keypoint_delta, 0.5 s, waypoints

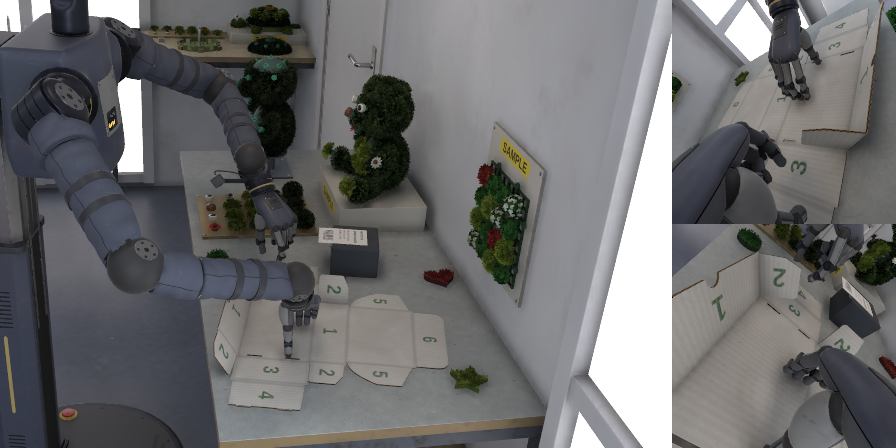R -18 1023 1520, 3 100 2, 5 -3 100, 94, tips 15 -7 124, 21 101 125, 4 101 125, -12 102 122, -28 100 104. L -76 966 1754, 3 100 -4, -65 5 76, 30, tips 16 -15 123, 16 -76 122, 6 -44 73, -10 -40 65, -21 -39 59. Base. Camera 1038, 3 45 89, 100 -7 0

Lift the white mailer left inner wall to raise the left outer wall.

R497518500496496507490505476t496504501i500500500m504493502r500501500l500501500 L523510539514503502486497476t500499485i500498487m500501501r500500501l500500502
